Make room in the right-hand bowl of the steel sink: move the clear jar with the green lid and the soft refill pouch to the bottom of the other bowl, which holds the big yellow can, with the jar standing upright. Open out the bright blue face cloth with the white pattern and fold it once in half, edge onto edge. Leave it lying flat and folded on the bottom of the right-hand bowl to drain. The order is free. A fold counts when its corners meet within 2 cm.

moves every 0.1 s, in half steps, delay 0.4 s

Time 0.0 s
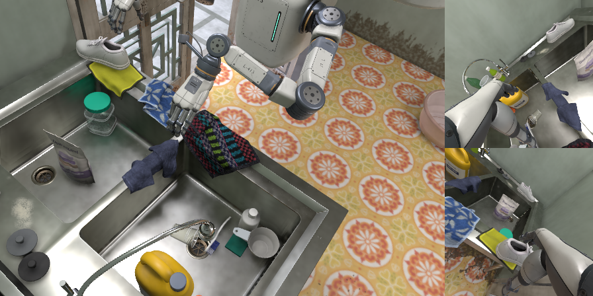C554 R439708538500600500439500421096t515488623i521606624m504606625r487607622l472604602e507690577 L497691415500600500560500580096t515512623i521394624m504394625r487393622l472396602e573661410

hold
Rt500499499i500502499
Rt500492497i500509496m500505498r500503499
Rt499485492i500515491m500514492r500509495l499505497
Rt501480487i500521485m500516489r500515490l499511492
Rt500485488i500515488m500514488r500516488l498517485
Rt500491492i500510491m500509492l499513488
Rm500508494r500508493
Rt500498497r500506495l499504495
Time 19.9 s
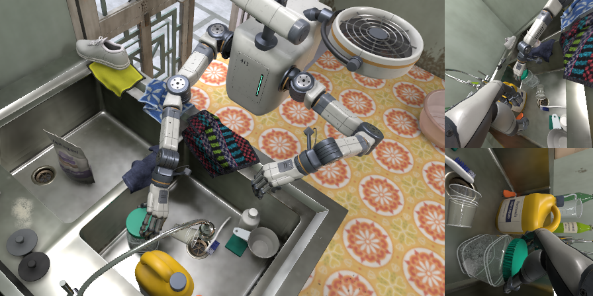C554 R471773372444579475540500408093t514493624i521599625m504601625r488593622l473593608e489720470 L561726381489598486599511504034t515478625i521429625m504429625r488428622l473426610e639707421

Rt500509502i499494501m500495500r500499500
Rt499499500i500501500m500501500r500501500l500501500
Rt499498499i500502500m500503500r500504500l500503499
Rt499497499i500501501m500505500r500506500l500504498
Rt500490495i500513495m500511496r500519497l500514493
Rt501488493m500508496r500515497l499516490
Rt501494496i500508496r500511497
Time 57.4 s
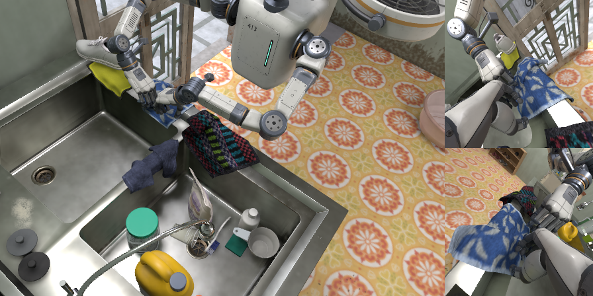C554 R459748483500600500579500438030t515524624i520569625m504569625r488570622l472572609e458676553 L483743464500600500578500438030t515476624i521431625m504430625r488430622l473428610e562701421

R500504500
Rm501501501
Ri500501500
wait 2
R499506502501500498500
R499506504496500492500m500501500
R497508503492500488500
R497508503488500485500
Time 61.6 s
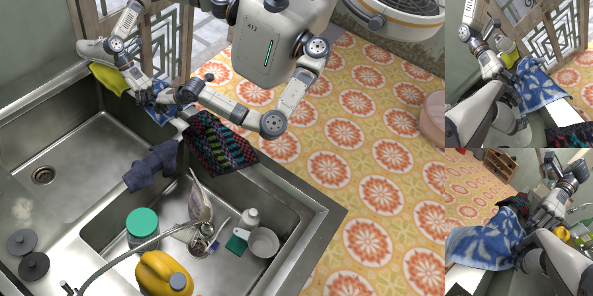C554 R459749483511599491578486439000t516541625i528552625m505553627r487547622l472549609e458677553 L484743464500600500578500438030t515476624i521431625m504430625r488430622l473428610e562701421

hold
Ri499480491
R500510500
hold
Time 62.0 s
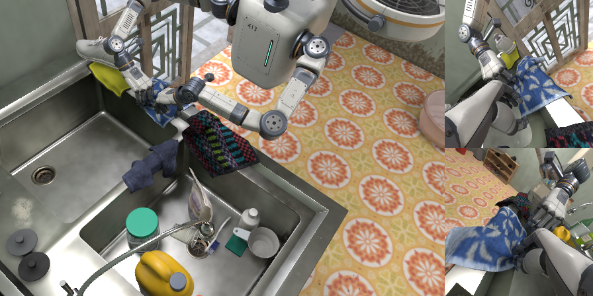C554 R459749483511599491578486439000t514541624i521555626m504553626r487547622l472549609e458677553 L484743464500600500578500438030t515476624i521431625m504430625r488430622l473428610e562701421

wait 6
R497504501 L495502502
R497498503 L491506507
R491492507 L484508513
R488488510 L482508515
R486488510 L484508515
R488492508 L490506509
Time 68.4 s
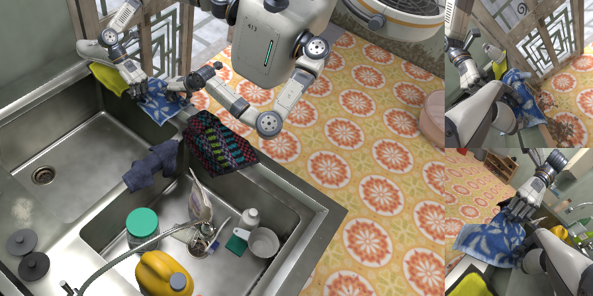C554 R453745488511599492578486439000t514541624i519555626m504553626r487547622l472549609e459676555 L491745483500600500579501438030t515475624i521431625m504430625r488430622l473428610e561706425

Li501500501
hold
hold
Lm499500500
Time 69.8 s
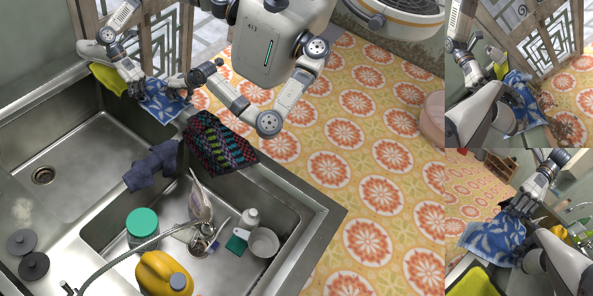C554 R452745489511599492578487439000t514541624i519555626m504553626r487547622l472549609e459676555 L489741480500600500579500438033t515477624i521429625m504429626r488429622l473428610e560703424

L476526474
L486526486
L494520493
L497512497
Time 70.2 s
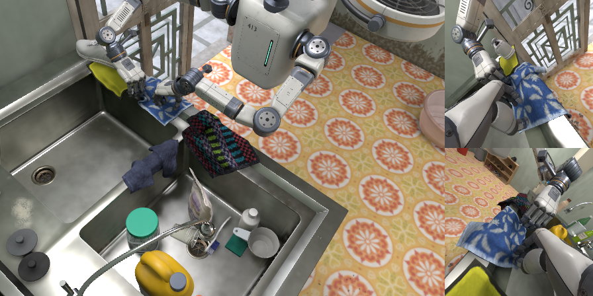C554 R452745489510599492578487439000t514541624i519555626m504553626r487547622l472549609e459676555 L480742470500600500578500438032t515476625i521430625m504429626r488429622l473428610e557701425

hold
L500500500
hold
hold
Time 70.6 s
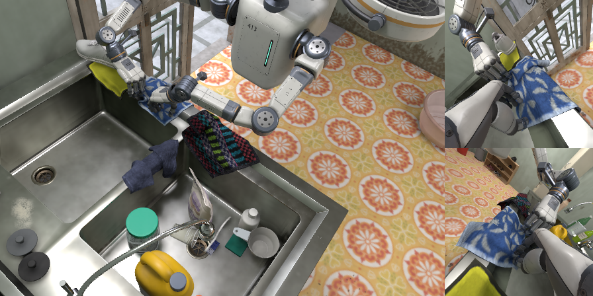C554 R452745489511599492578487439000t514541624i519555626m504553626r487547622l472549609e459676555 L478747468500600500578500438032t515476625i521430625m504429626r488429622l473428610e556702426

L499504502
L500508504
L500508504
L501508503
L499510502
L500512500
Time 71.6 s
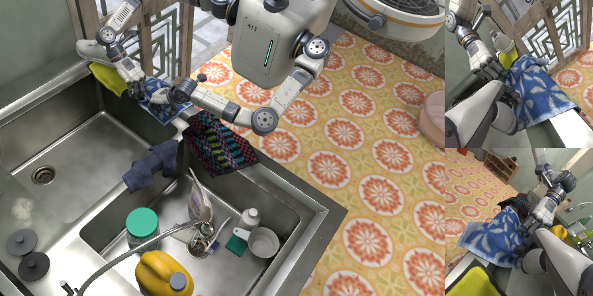C554 R452745489511599492578487439000t514541624i519555626m504553626r487547622l472549609e459676555 L478749469500600500578500438032t515476625i521430625m504429626r488429622l473428610e557704427

hold
hold
hold
Lt501501500
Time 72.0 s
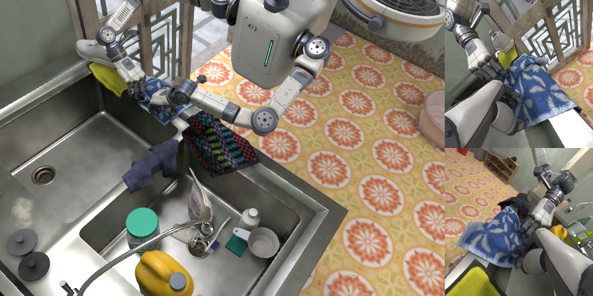C554 R452745489511599492578487439000t514541624i519555626m504553626r487547622l472549609e459676555 L478750469500600500578500438031t515476625i521430625m504430625r488429622l473428610e557704427

Lm499500500
L500502500
L500504500
hold
L500504500
L500506500i501499500
hold
Lt500500499m501499500
Li500499501
Lm501500500r500502500
Lt500497500i500504500m500504500r500505500l500504500
Lt500497501i500505500r500505500
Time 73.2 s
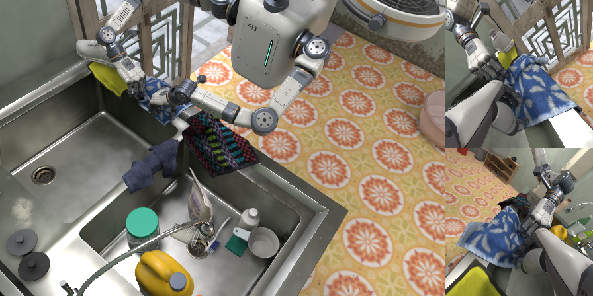C554 R452745489511599492578487439000t514541624i519555626m504553626r487547622l472549609e459676555 L478750469500600500579500438032t515477624i521430625m504430625r488429622l473428610e557704427

Li500505500m499504501r500505500l500505500
Lt500497500i500505500m500504500r500505500l500505500
L501506498t500495500i500505500m500505500r500505500l500505500
Li500505500m500505500r500505500l500506500
Lt500496500i500505500m500504500r500505500l500506500
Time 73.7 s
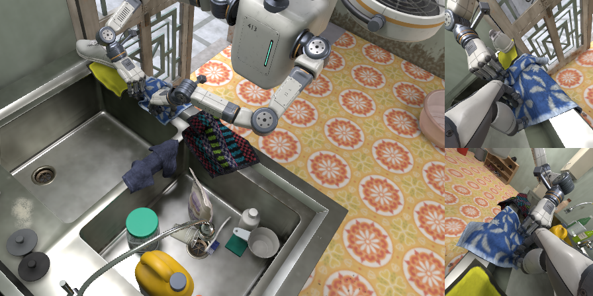C554 R452745489511599492578487439000t514541624i519555626m504553626r487547622l472549609e459676555 L478750469500600500579500438026t515475624i521435625m504434625r488435622l473432610e557704427

Lt500495500i500506500m500505500r500505500l500506500
Lt500495500i500506500m500505500r500506500l500506500
Lt500495500i500506500m500504500r500506500l500506500
Lt500495500i500506499m500504500r500506500l500506500
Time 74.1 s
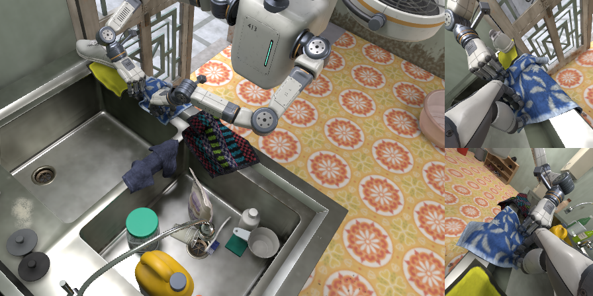C554 R452745489510599492578487439000t514541624i519555626m504553626r487547622l472549609e459676555 L478750469500600500579500438016t515471624i521440626m504440625r488441622l472439610e557704427

Lt500495500i500507499m500504500r500506500l500506499
Lt500494500m500504501
Lt500497499i499506498m500505500
Lt500498499m500506499
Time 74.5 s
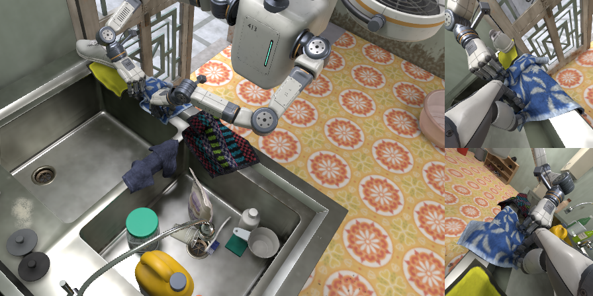C554 R452745489510599492578487439000t514541624i519555626m504553626r487547622l472549609e459676555 L478750469500600500579500438005t515466625i522447626m504445625r488448622l472447610e557704427

Lt501488497i499507498m500502499
L503506499t502476492i498513495m500504497
Lt504465485i498519492m501507495
Lt505464483i498520491m501509495
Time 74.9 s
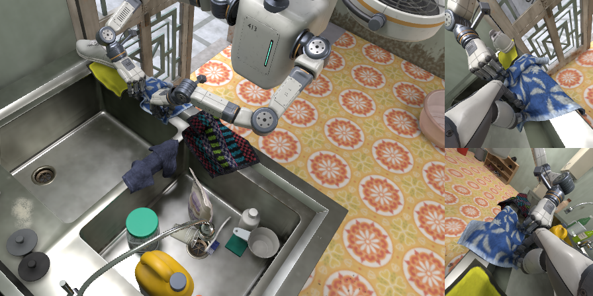C554 R452745489511599492578487439000t514541624i519555626m504553626r487547622l472549609e459676555 L478750469500600500578500438002t515466625i521449626m504450626r488453622l472451609e556704427

Lt505464483
hold
hold
hold
R500498500 L500498500
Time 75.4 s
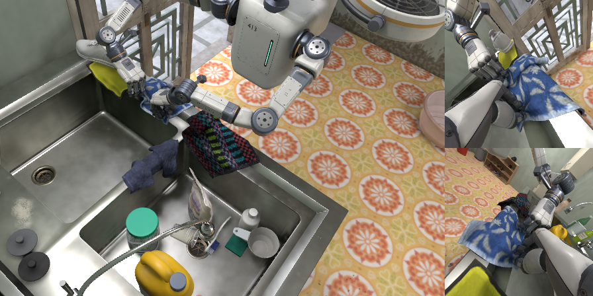C554 R452745489510599492578487439000t514541624i519555626m504553626r487547622l472549609e459676555 L478750469500600500579500438000t515464625i521449626m504450625r488453622l472451609e557704427

R500494500 L500488500500498500500
R500486500 L503472499
R500476500501500503500 L503456497
R500460500504500506500 L509444493
R500446500506500507500 L515436488
R502434501508500507500 L520432486
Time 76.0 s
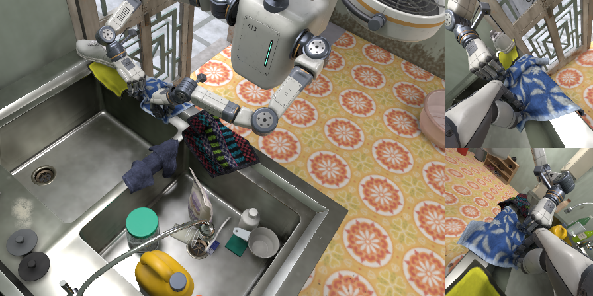C554 R452743489511599492578487439000t514541624i519555626m504553626r487547622l472549609e459675556 L478747469500600500579500439000t515464625i521449626m504450625r488453622l472451609e557703426

R502426501509500510500 L522428487
R501424503507500509500 L519428488
R500424504504500506500 L518428487
R500424504503500503500 L516426491
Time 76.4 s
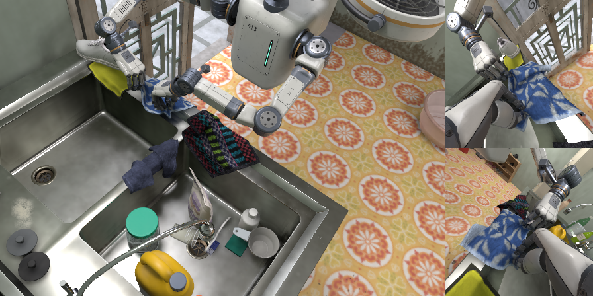C554 R452732489506600496578493438000t514541624i519555626m504553626r487547622l472549609e460673559 L481734467500600500579500439000t515464625i521449626m504450625r488453622l472451609e558698422

R500426504 L515428495
R499428504 L513430494
R499432504 L511434493
R499450504 L508450496
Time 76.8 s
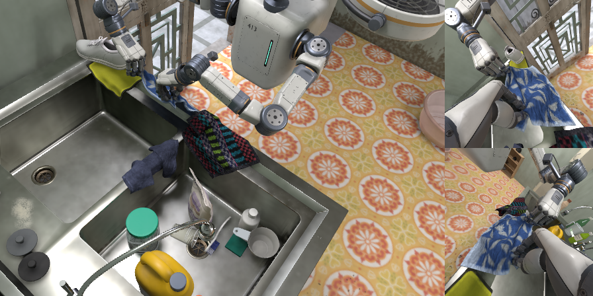C554 R452715490500600500579500438000t514541624i519555626m504553626r487547622l472549609e461670560 L485717464499600500579500439000t515464625i521449626m504450625r488453622l472451609e558690418

R499468504 L505466498
R497486501 L503486499
hold
hold
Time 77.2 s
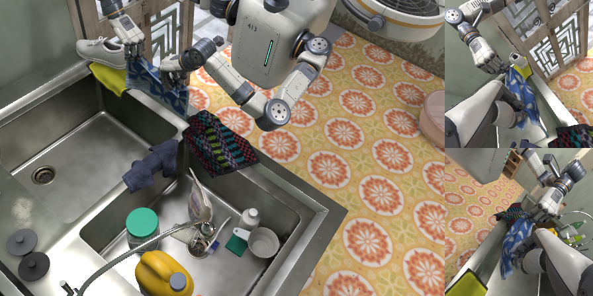C554 R452701491500600500579500438000t514541624i519555626m504553626r487547622l472549609e460669559 L487703463499600500579501439000t515464625i521449626m504449625r488453622l472451609e557683417

hold
L501502498
hold
hold
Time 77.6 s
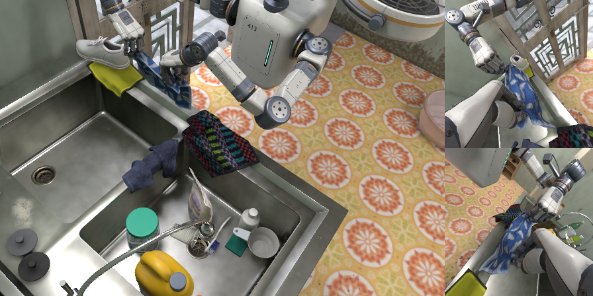C554 R451699491500600500579500438000t514541624i519555626m504553626r487547622l472549609e460669558 L488701463499600500579500439000t515464625i521449626m504449625r488453622l472451609e557682417

hold
hold
hold
hold
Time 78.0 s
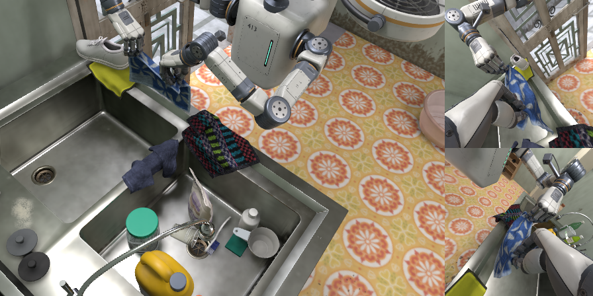C554 R451699491500600500579500438000t514541624i519555626m504553626r487547622l472549609e460669558 L488701463500600500579500439000t515464625i521449626m504449625r488453622l472451609e557682417

hold
hold
hold
hold
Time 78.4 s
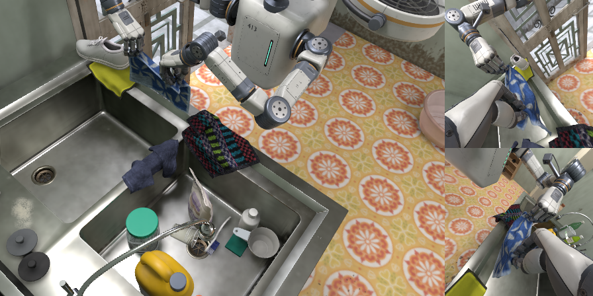C554 R451699491500600500579500438000t514541624i519555626m504553626r487547622l472549609e460669558 L488701463500600500579500439000t515464625i521449626m504449625r488453622l472451609e557682417

hold
hold
hold
hold
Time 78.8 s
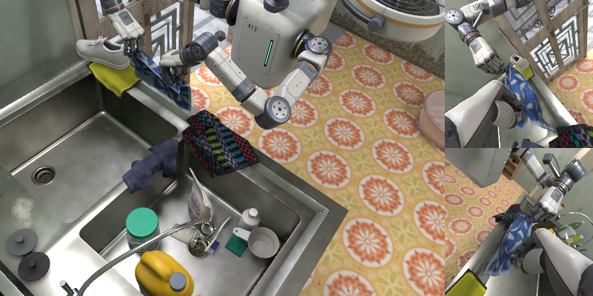C554 R451699491500600500579500438000t514541624i519555626m504553626r487547622l472549609e460669558 L488701463500600500579501439000t515464625i521449626m504449625r488453622l472451609e557682417

hold
hold
hold
hold
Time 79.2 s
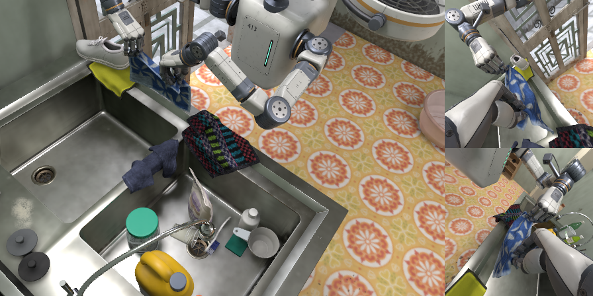C554 R451699491500600500579500438000t514541624i519555626m504553626r487547622l472549609e460669558 L488701463500600500579501439000t515464625i521449626m504449625r488453622l472451609e557682417

hold
hold
hold
hold
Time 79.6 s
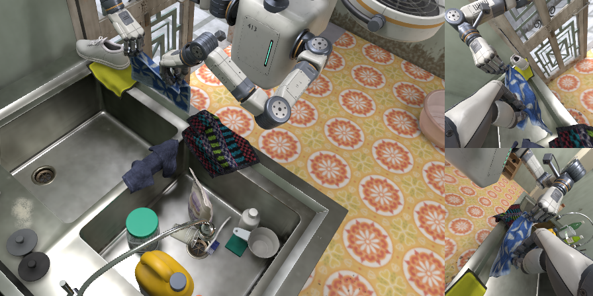C554 R451699491500600500579500438000t514541624i519555626m504553626r487547622l472549609e460669558 L488701463500600500579501439000t515464625i521449626m504449626r488453622l472451609e557682417

hold
hold
hold
hold
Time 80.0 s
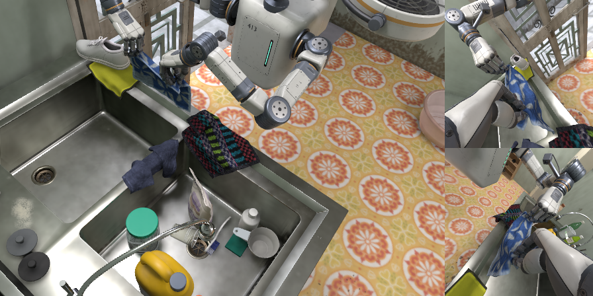C554 R451699491500600500579500438000t514541624i519555626m504553626r487547622l472549609e460669558 L488701463500600500579501439000t515464625i521449626m504449626r488453622l472451609e557682417

hold
hold
hold
hold
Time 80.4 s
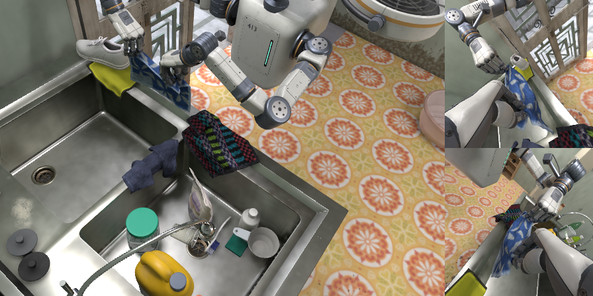C554 R451699491500600500579500438000t514541624i519555626m504553626r487547622l472549609e460669558 L488701463500600500579501439000t515464625i521449626m504449626r488453622l472451609e557682417

hold
hold
hold
hold
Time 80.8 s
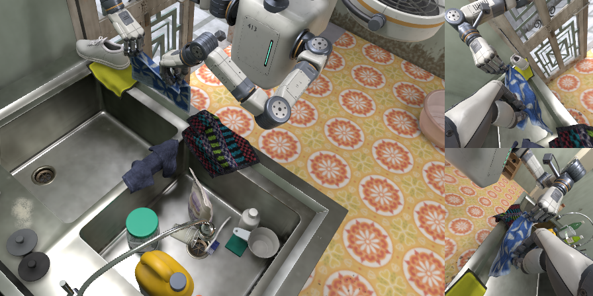C554 R451699491500600500579500438000t514541624i519555626m504553626r487547622l472549609e460669558 L488701463500600500579500439000t515464625i521449626m504449626r488453622l472451609e557682417

hold
hold
hold
hold
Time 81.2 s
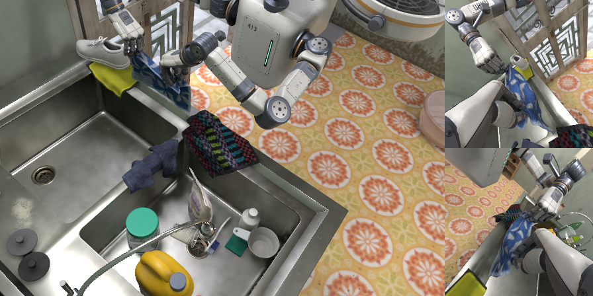C554 R451699491500600500579500438000t514541624i519555626m504553626r487547622l472549609e460669558 L488701463500600500579500439000t515464625i521449626m504449626r488453622l472451609e557682417

hold
hold
hold
hold
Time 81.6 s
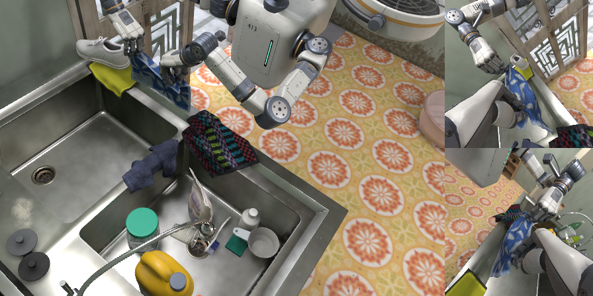C554 R451699491500600500579500438000t514541624i519555626m504553626r487547622l472549609e460669558 L488701463500600500579500439000t515464625i521449626m504449626r488453622l472451609e557682417

hold
hold
hold
R496506500 L497508497
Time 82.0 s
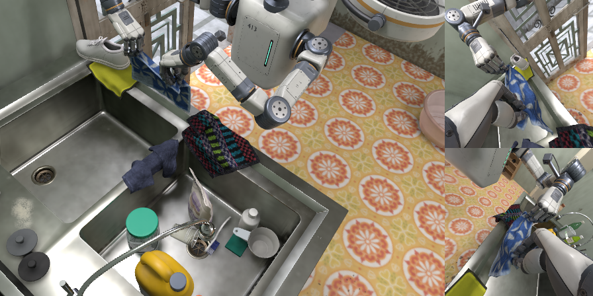C554 R451699491500600500579500438000t514541624i519555626m504553626r487547622l472549609e460669558 L488701463500600500579500439000t515464625i521449626m504449626r488453622l472451609e557682417

R490514498 L491514495
R483524494 L483524494499500497500
R479532492 L479534492
R481538493 L482540491
R485540494 L486542493e504514501
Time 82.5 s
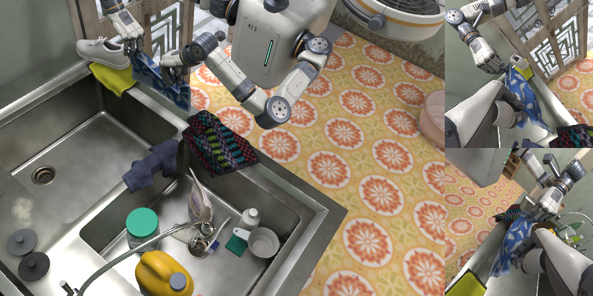C554 R451700491500600500579500438000t514541624i519555626m504553626r487547622l472549609e460669558 L487702463500600500579500439000t515464625i521449626m504449626r488453622l472451609e557682417

R492540499 L493542495500502500500
R497540501 L499542497
R502540505 L502542501
R505540508 L506542507
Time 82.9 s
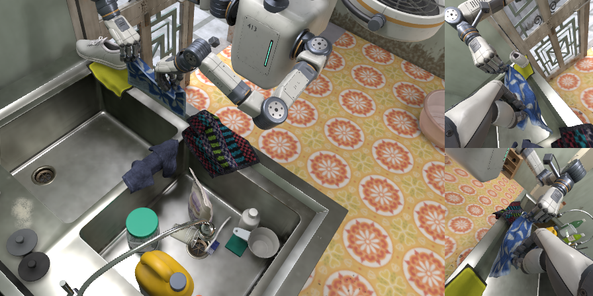C554 R447707490500600500579500438000t514541624i519555626m504553626r487547622l472549609e459670556 L483709462501600500579499439000t515464625i521449626m504449626r488453622l472451609e556685418

R511538517 L513540516
R516536525 L521540525
R523536530 L524538528
R524536532 L526538529
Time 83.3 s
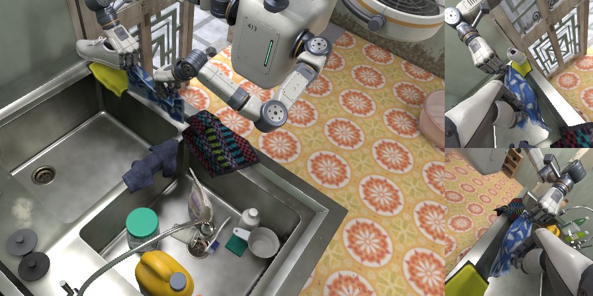C554 R447715490500600500579500438000t514541624i519555626m504553626r487547622l472549609e460671558 L483717462501600500578500438000t515464625i521449626m504449626r488453622l472451609e558690418

R526534533 L529536532
R525532535 L528534534
R525528535 L529530536
R528524538 L531526537
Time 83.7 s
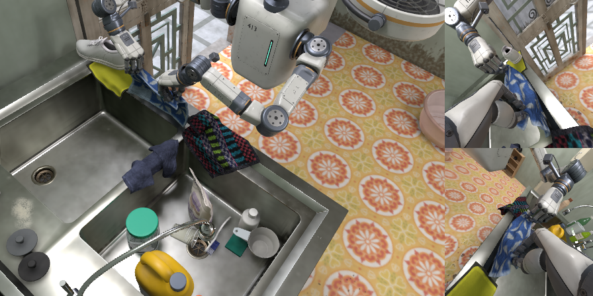C554 R451722495500600500579500438000t514541624i519555626m504553626r487547622l472549609e463671564 L487725467500600500578500438000t515464625i521449626m504449626r488453622l472451609e560695419

R530520539e527496536 L532520535
R528520538e528500534 L530518535
R520514531 L518514520
R514510520 L505508504
